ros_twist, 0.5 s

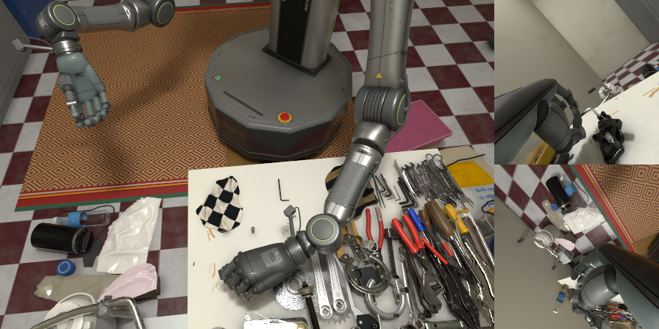R 692 -113 255, 50 87 0, 0 0 -100, 18, tips 18 38 148, 25 74 149, 5 73 149, -15 75 145, -33 77 130. L 723 396 61, 54 -18 -82, -70 44 -56, 0, tips 24 -46 128, 25 -62 129, 8 -54 75, -12 -52 67, -26 -50 61. Camera 807 519 830, -40 -34 -85, -64 77 -1

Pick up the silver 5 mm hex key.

right_twist: {linear: {x: 0.000, y: 0.000, z: 0.000}, angular: {x: 0.00, y: 0.00, z: 0.00}}
right_gripper: {position: 0.018}
right_thumb: {thumb_x: 0.000, thumb_y: 0.000, thumb_z: 0.000}
right_index: {index_x: 0.000, index_y: 0.000, index_z: 0.000}
right_middle: {middle_x: 0.000, middle_y: 0.000, middle_z: 0.000}
right_ring: {ring_x: 0.000, ring_y: 0.000, ring_z: 0.000}
right_little: {little_x: 0.000, little_y: 0.000, little_z: 0.000}
left_twist: {linear: {x: -0.016, y: 0.004, z: 0.097}, angular: {x: 0.00, y: 0.00, z: 0.00}}
left_gripper: {position: 0.000}
left_thumb: {thumb_x: -0.002, thumb_y: 0.014, thumb_z: 0.003}
left_index: {index_x: 0.000, index_y: -0.018, index_z: 0.009}
left_middle: {middle_x: 0.000, middle_y: 0.000, middle_z: 0.000}
left_ring: {ring_x: 0.000, ring_y: 0.000, ring_z: 0.000}
left_little: {little_x: 0.000, little_y: 0.000, little_z: 0.000}
